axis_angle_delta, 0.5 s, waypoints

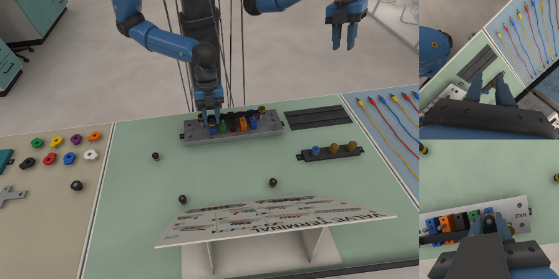R 318 -123 89, 30 -8 -95, -26 -97 0, 31. L 342 333 264, 31 14 -94, 86 39 34, 31. Base. Camera 807 -270 659, -58 16 -80, 35 93 -7

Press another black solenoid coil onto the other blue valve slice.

right position: 0.4 -0.4 2.1; rotation: 0.55 0.42 0.72 0.3; gripper: 4.2
left position: 0.0 0.0 0.0
base: 0.0 0.0 0.0
